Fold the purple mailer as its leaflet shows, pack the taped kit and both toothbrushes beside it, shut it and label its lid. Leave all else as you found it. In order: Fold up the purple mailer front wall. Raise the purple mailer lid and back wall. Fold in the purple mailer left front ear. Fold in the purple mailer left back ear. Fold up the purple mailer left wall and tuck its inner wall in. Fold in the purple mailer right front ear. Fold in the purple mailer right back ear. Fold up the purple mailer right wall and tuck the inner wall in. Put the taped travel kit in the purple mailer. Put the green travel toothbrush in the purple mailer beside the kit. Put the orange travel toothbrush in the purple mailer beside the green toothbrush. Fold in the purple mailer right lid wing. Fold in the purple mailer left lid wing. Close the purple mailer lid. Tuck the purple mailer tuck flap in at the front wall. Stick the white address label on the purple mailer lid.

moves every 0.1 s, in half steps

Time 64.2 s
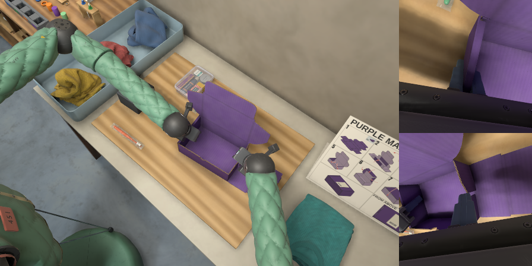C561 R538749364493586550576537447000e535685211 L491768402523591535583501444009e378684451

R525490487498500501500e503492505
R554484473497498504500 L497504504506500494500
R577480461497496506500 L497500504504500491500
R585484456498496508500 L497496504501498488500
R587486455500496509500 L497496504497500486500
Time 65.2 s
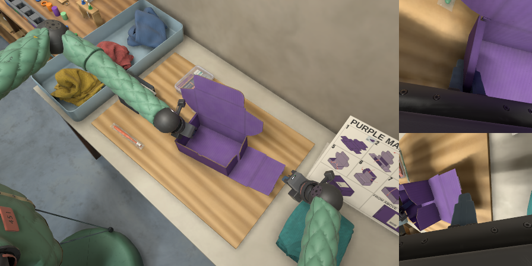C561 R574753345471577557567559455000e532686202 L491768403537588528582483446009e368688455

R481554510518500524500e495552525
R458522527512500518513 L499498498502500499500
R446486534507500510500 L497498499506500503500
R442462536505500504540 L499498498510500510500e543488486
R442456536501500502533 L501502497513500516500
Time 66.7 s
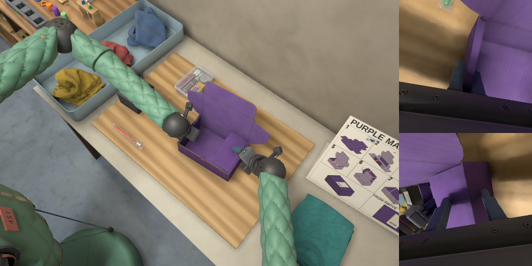C561 R535755372468574559564563456056e534692215 L491768402523591535583501444009e378683452

R492542502473500458483e516476555
R499530498468500454500
R500524496469500455490
R505520493469500455485
R504518491470500457500
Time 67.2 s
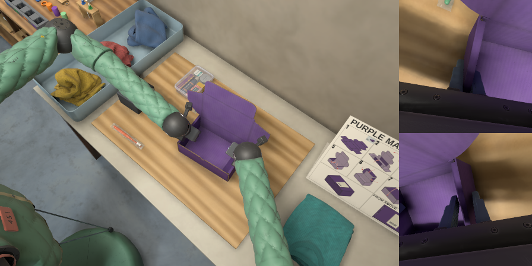C561 R535762371503593536581519445025e538684226 L491769402523591535583500444009e378683452

R504516495475500466500
R504510500482500476500e505496547
R502504499491500487500e503496535 L499506503
hold
hold
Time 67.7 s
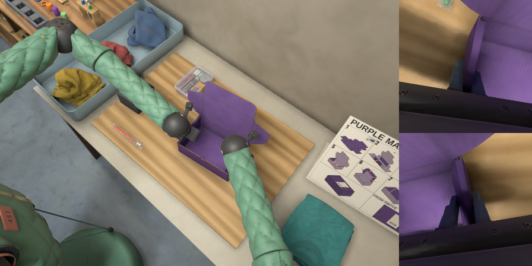C561 R536764371517595526583501444025e539682234 L491769402523591535583500444009e378683451

R501500497499500498500
hold
hold
R507506505506500494500
R511512512512500489500
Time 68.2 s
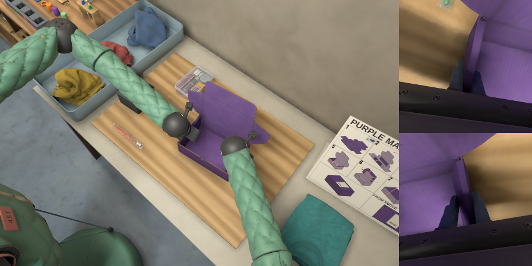C561 R536764372519594529583500444026e539683234 L491769402523591535583500444009e378683451

R515518515516502487500
R515518515517502489488
R515516508511500492500
R516514500503500494490
R514512497500502496490
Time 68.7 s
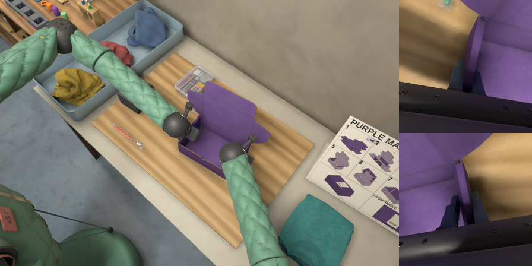C561 R538766374523589539583503445022e538686231 L491769402523591535584500445009e379684451

R512512498497504495490
R511514499496504493490
R511518499497502495490
R510524497
R510530497
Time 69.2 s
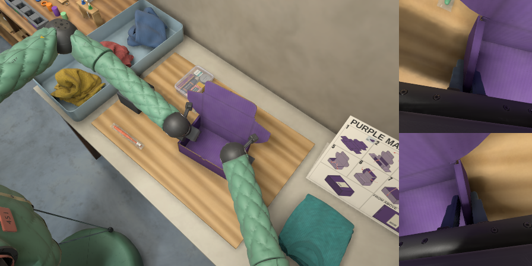C561 R538766374523589539583503444020e538686231 L491769402523591536584500445009e379684451

R510538497496502493500
R510544497496502493504
R510546497
R510548497
R510554497
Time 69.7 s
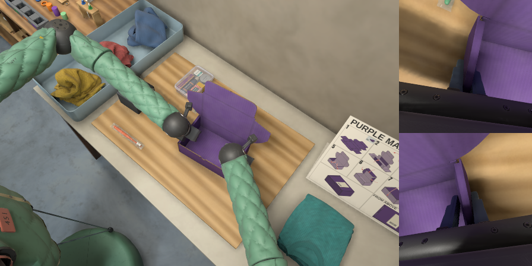C561 R538766374524589540583502444022e538687231 L491769402523591535584500445009e379684451

R510558497495502498490
R509562495496502497490
R509562495496502497490
R506556494495502498500e497520520
R506552494e499514519
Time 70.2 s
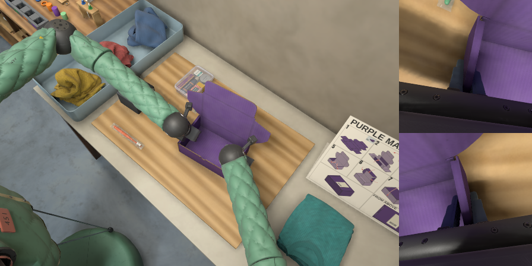C561 R539769374525589539583502444020e538688232 L491769402523591536584500445009e379684451

R506542494
R506532494
R506522494
R506512494
R507510496
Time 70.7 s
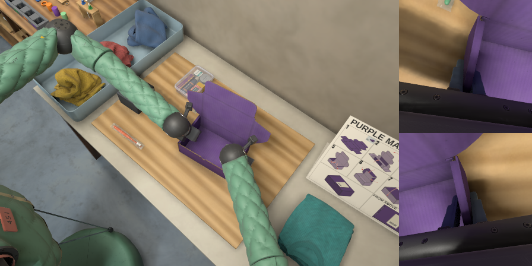C561 R539769374524589538583502444019e538687232 L491769402523590536583500445009e379684451

hold
hold
hold
hold
hold
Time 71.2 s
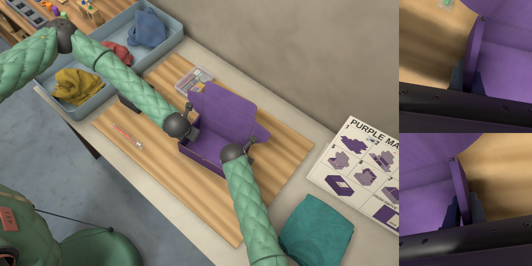C561 R539769374524590538583502444018e538687232 L491769402523590536583500445009e379684451

R507496501500498496500
R507484505
R507482505500498496500
hold
hold
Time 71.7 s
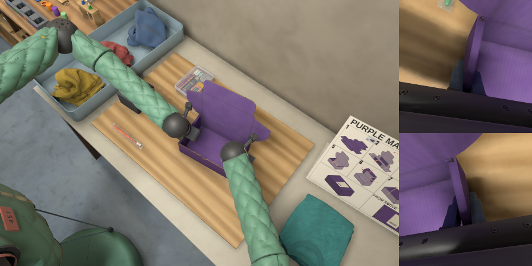C561 R540768375525589537583500445016e538686233 L492768402524590536584499446009e378684451

R502494499502498499507
hold
R502494499502500499490
hold
hold
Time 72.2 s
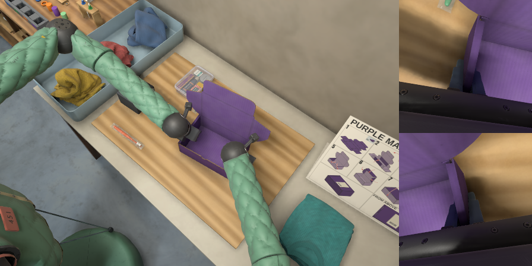C561 R540768375525590537583500445010e538686232 L491768402524590537584499446009e378684451

R498496501501498497494
R496496502502500499495
R497500504504500500495
R497506504
R496510502
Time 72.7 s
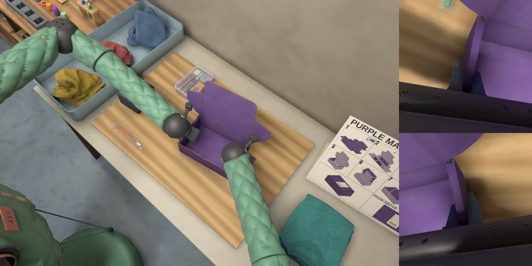C561 R540769374524590537584500446009e538687232 L491768402523590537584500446009e379683451

R496512502
R496518502
R496520502
R496520502
R496520502504502498500
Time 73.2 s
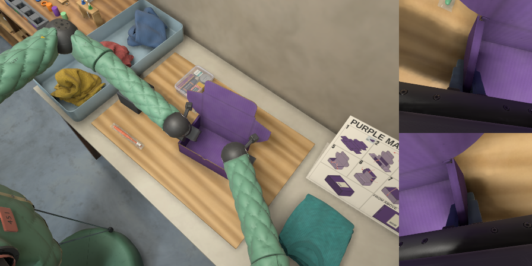C561 R540769375524590537584500446009e538687233 L491769402523591536584500446009e379684451

hold
hold
R496524502504502498506
R496528502
R496534502
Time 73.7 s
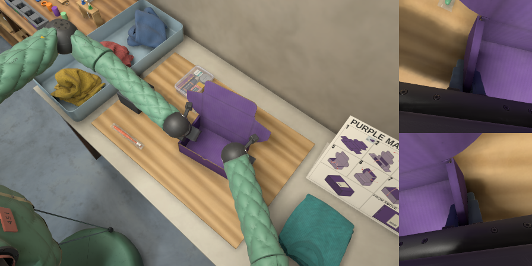C561 R540770375524590537584500446010e538688233 L491769402523591536584500446009e379684451

R496536502504502498506e498514513
R496540502e496520514
R496544502
hold
hold
hold
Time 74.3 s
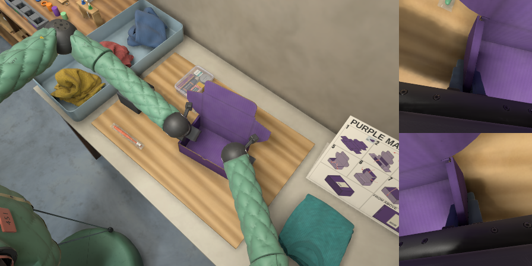C561 R540770375524590536584500446010e538687234 L491769402523591536584500446009e379684451

hold
R499532503
R499522503
R499514503
R497506504
R497504504
hold
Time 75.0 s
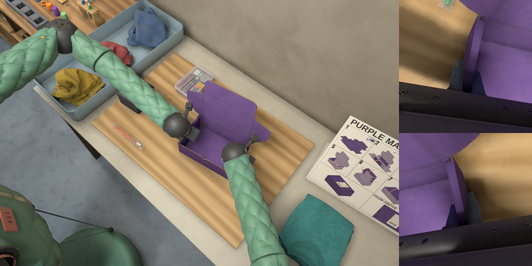C561 R540770375524590536584500446010e538687233 L491769402523591536584501446009e379684451

hold
R497504504505502497510 L496506502505504497510
R497504504505502497508 L498506501505504497508
hold
L496506502
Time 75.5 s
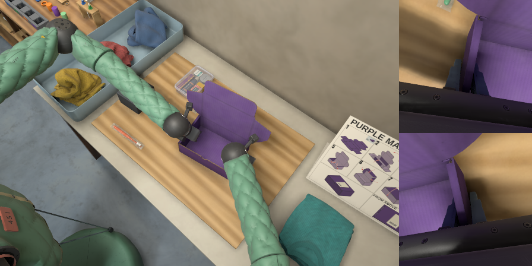C561 R540770375524590537584500445018e538687233 L491768402523590536583501445017e379683451

R498508501503502496513 L496506502505500497513
hold
hold
hold
hold
hold
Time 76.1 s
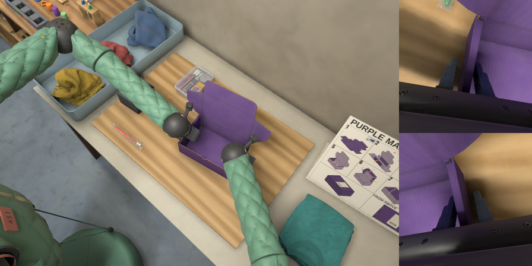C561 R540770375524590537584500445031e538687233 L491768402523590536583501445030e379683451

R491484491 L491484491
R480446475e503480476 L480446475
R477408462501500497500e504462466 L475408466
R478392464502496499500e503458464 L476390468503498496500
R496392475498482501500e504454473 L482390487500488496505
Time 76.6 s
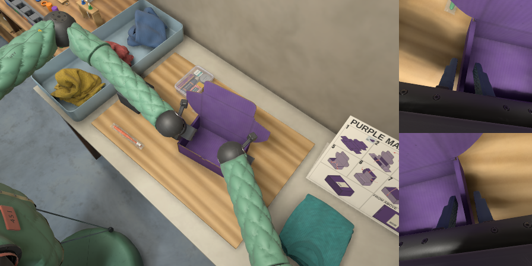C561 R537754369525589538584500446031e539680225 L487753397524589538584500445030e378676453

R524400485494456501500e504448478 L491392516497472495500
R544408492492440502500 L497396540495452491513
R553412492493434504500 L501392556493436488500
R547420490493434504504 L500402559492428486507
R546426489492434502500 L498412560491426484500e500486500
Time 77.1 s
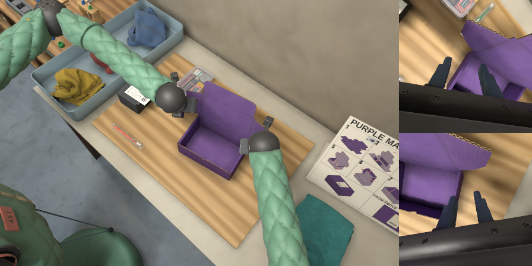C561 R547731366502592540600500494031e539668218 L487725407514590542599490488050e375667455

R543434488492436502510 L497432554493430483506e503490501
R542440489492436502500e506490533 L495446550494436485500
R543452486492436502497e507496542 L496460548493440488507e510482497
R545450487492436502500e508488553 L499458548493438488500e510464497
R544468485491438500500e508498561 L496470548493438488506e507464501
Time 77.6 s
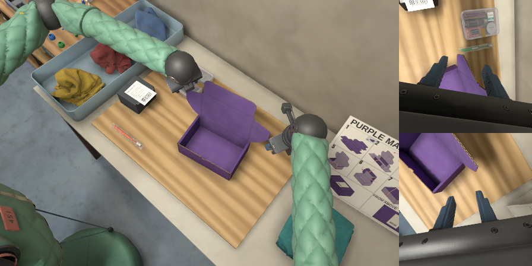C561 R559716362479594527586504550038e540663223 L487711420500591540586479547063e374660456

R546476484491438500500e508498566 L496476548495440487500e504464500
R543486486492442502500e507498567 L496482548494438485506e506484499
R536490487494452501500 L497494545492438486500
R523494492496466500500 L498500547492438486506
R509496495497484499503 L498506547493440488500
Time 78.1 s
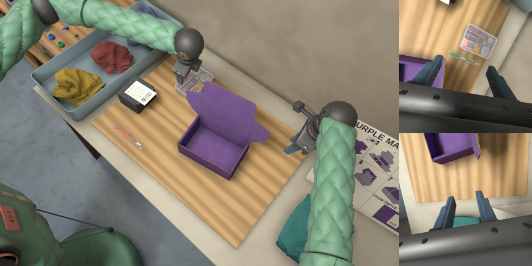C561 R570713358469595510555509583038e541661234 L487709433491594532544475587081e372657457

L498508547495440487506
L499510544495440487500e505530497
L498516542493440488507e505526497
L499524544493440488500
L500536546494440485506
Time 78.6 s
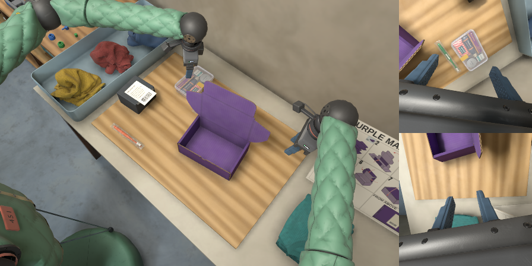C561 R570713358469595509553510584041e541661234 L488713445487597519487479597094e370664458

L500552546494440485500
L500570546493440488510
L501586547493438488500e502560492
L501588540495446487500e504560491
L500578534496454488500e506554490
